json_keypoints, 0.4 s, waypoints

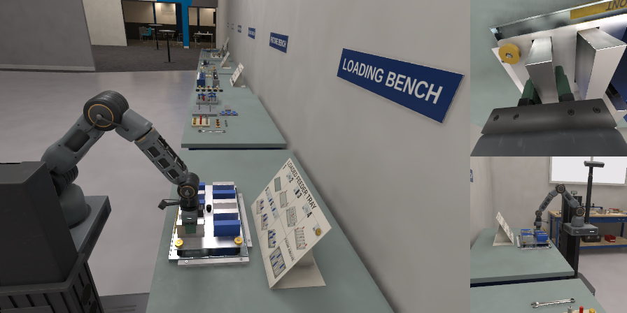R 32 -436 87, 0 0 -100, 100 -1 0, 25. Base. Camera -696 -489 779, 87 -12 -47, -11 -99 4
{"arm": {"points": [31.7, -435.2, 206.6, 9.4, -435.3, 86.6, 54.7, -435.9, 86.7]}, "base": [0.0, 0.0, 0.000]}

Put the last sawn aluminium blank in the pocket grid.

{"arm": {"points": [32.3, -435.8, 199.4, 21.9, -436.0, 79.4, 41.9, -436.3, 79.3]}}
